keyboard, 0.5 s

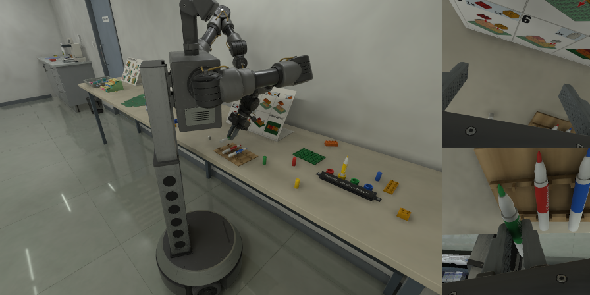R 36 525 1073, -48 88 -9, 61 26 -75, 14. L 100 408 1372, -1 100 -1, 74 0 -67, 110. Base. Camera 606, -1 48 88, 100 2 0

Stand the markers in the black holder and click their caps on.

R> d93 r32 s67 i8 l13 x14
